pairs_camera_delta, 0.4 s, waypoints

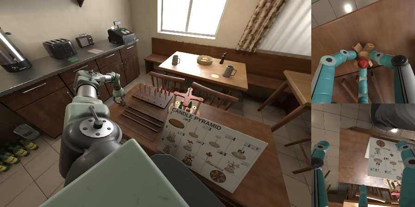R 418 184 207, 0 71 70, -67 -52 53, 142, tips 0 -82 147, 71 41 147, -71 41 147. L -296 -11 907, 0 71 70, 32 -66 68, 33, tips 0 24 146, 22 -13 146, -21 -12 147. Base. Head 48 44. Camera 668, 0 -71 -70

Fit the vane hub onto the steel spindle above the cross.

R: position x=+1 y=+0 z=+0 rotation rx=+0.1 ry=+0.0 rz=+0.0 | L: position x=+0 y=+0 z=+0 rotation rx=+0.3 ry=+0.3 rz=-0.3 grip=-13 thumb thumb_x=+0 thumb_y=-7 thumb_z=+0 index index_x=-6 index_y=+4 index_z=+0 middle middle_x=+6 middle_y=+4 middle_z=+0 | base forward=+0 left=+0 turn_left=+0.1
